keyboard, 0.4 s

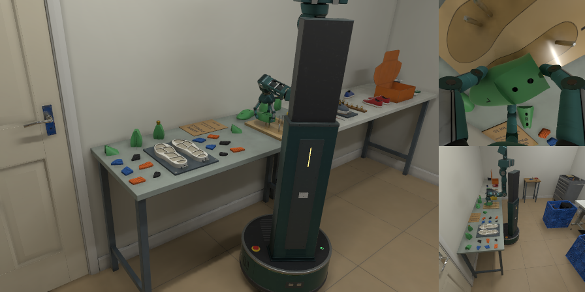R 301 696 1973, -1 100 2, -46 1 -89, 94, tips 0 -56 153, 54 31 153, -40 23 152. Base. Camera 776, 1 42 91, 100 -3 0

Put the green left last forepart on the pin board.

> f10 x15
